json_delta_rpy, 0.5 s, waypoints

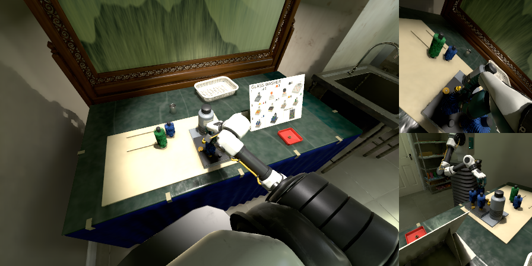R 400 -323 190, 5 0 -100, 100 -4 5, 14, tips 15 32 123, 23 61 125, 6 60 125, -10 43 56, -22 41 51. Base. Head -32 49. Camera 62 -45 745, 55 -34 -76, -52 -85 0

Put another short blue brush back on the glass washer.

{"arm": {"position": {"x": -0.3, "y": 0.3, "z": 6.2}, "rotation": {"roll": 0.0, "pitch": 0.1, "yaw": 0.0}, "grip": 0.47, "thumb": {"thumb_x": 0.0, "thumb_y": -15.9, "thumb_z": 0.1}, "index": {"index_x": 0.2, "index_y": 15.7, "index_z": 0.0}, "middle": {"middle_x": 0.0, "middle_y": 17.4, "middle_z": 0.0}, "ring": {"ring_x": 0.0, "ring_y": -1.0, "ring_z": 3.0}, "little": {"little_x": 0.0, "little_y": -1.0, "little_z": 3.0}}, "base": {"forward": 0.0, "left": -0.1, "turn_left": 0.0}, "head": {"pan": 0.1, "tilt": 0.0}}
